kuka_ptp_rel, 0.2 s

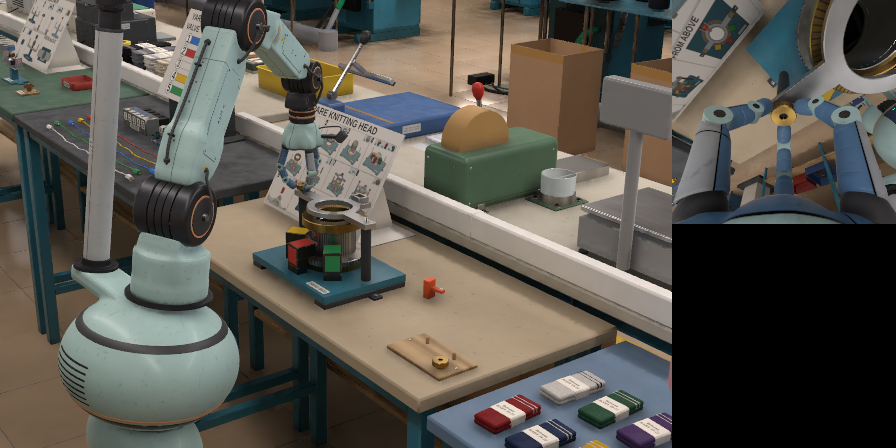R joints -28 19 98 -4 55 -167, 424 229 181, 0 1 -100, -96 -29 0, 28, tips 0 -23 145, 19 11 145, -19 11 145. Torso joints 260. Base. Camera -891 -1615 937, 57 74 -35, 79 -61 0

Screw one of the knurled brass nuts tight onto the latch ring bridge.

PTP_REL {A1 -0.04, A2 0.02, A3 0.01, A4 -0.05, A5 -0.04, A6 12.11}
GRIP(16.7)
SET_thumb({thumb_x 0.0, thumb_y 7.6, thumb_z -3.9})
SET_index({index_x -11.1, index_y -6.4, index_z -5.5})
SET_middle({middle_x 10.9, middle_y -6.2, middle_z -5.8})
